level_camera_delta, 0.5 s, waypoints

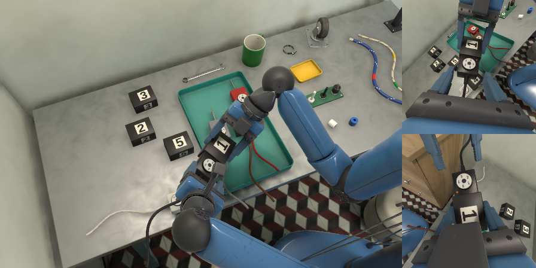R 46 816 401, -59 68 -43, -78 -37 50, 65. L 6 777 304, 10 69 71, 79 38 -48, 68. Camera 1033, 0 88 48, 100 0 0

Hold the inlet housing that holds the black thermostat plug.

R504496500500498502490 L500500500
